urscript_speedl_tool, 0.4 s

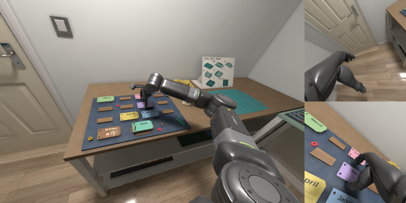R -10 418 535, 0 100 2, -29 -1 96, 69, tips 14 5 124, 24 89 125, 7 89 125, -10 40 66, -22 39 59. L -554 181 -104, 0 100 0, 61 0 -80, 96, tips 15 12 123, 21 -106 124, 4 -106 125, -13 -107 122, -28 -104 102. Base. Head -38 30. Camera 470, 7 61 79, 99 -11 0

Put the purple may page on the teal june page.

speedl(in_tool([-0.001, -0.001, 0.053, 0.00, 0.00, 0.00]), a=5) # right
rq_move(70) # right
set_thumb([0.000, 0.000, 0.000]) # right
set_index([0.000, 0.000, 0.000]) # right
set_middle([0.000, 0.000, 0.000]) # right
set_ring([0.000, 0.000, 0.000]) # right
set_little([0.000, 0.000, 0.000]) # right
speedl(in_tool([0.000, 0.000, 0.000, 0.00, 0.00, 0.00]), a=5) # left
rq_move(0) # left
set_thumb([0.000, 0.000, 0.000]) # left
set_index([0.000, 0.000, 0.000]) # left
set_middle([0.000, 0.000, 0.000]) # left
set_ring([0.000, 0.000, 0.000]) # left
set_little([0.000, 0.000, 0.000]) # left
set_base([0.000, 0.000, 0.000])
set_head([0.00, 0.00])
